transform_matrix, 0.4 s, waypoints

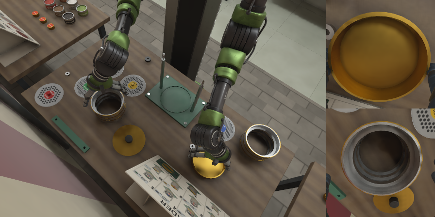R 458 -187 111, 0 0 -100, -70 71 0, 126, tips 0 -85 140, 12 84 141, -12 84 141. L 524 298 26, 0 0 -100, 0 100 0, 126, tips 0 80 143, 12 -80 143, -12 -80 143. Base. Camera 788 147 851, -45 -12 -89, -35 93 6
right matrix: -0.710 -0.704 0.000 0.458 -0.704 0.710 0.002 -0.187 -0.002 0.001 -1.000 0.111; gripper: 0.126; thumb: 0.000 -0.085 0.140; index: 0.012 0.084 0.141; middle: -0.012 0.084 0.141
left matrix: -1.000 0.003 -0.003 0.524 0.003 1.000 0.000 0.298 0.003 0.000 -1.000 0.026; gripper: 0.126; thumb: 0.000 0.080 0.143; index: 0.012 -0.080 0.143; middle: -0.012 -0.080 0.143
base: 0.000 0.000 0.000

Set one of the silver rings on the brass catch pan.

right matrix: -0.710 -0.704 0.000 0.458 -0.704 0.710 0.002 -0.187 -0.001 0.001 -1.000 0.111
left matrix: -1.000 0.004 -0.001 0.524 0.004 1.000 0.000 0.299 0.001 0.000 -1.000 0.028; gripper: 0.122; thumb: 0.000 0.058 0.150; index: 0.012 -0.064 0.149; middle: -0.012 -0.064 0.149
